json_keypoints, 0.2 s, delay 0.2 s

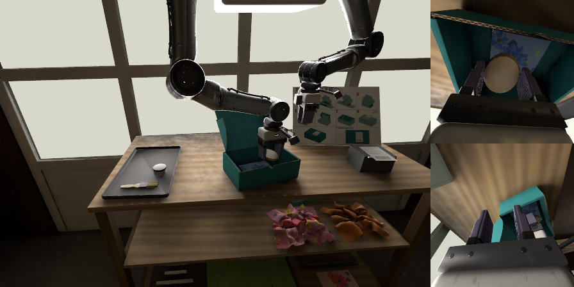R 0 -193 204, 0 -1 -100, -99 16 0, 40. L -61 -39 92, 0 1 -100, -19 98 1, 59. Base. Camera -750 259 480, 90 -11 -43, -13 -99 -2
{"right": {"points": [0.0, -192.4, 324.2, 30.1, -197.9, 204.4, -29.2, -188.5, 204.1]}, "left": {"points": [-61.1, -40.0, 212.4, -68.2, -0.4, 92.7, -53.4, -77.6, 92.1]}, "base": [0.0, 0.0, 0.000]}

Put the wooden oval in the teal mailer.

{"right": {"points": [0.0, -192.4, 324.3, 30.2, -197.7, 204.4, -29.2, -188.4, 204.1]}, "left": {"points": [-60.1, -38.2, 156.0, -69.2, 6.4, 36.1, -52.2, -82.6, 35.9]}, "base": [0.0, 0.1, 0.000]}
